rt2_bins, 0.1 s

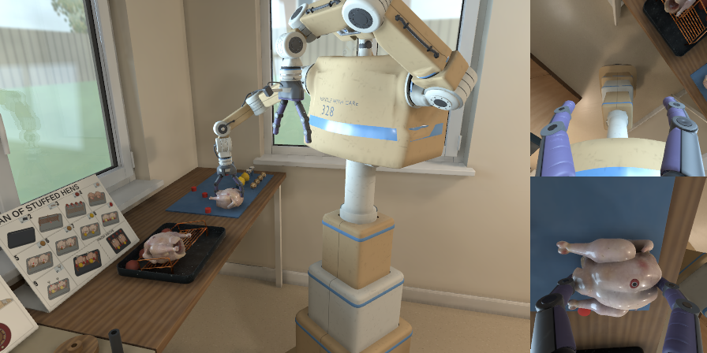R 189 -611 65, -3 4 -100, -64 77 5, 109, tips 0 -63 147, 0 62 147. L 284 -21 453, 0 0 -100, 0 -100 0, 126, tips 0 75 146, 0 -74 147. Base. Camera 894 763 659, -52 -79 -32, -83 56 -3

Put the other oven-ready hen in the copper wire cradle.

0 128 128 130 128 128 128 64 128 128 128 128 128 128 128 128 128 128 128 128 0 128 128 128 128 128 128 128 128 128
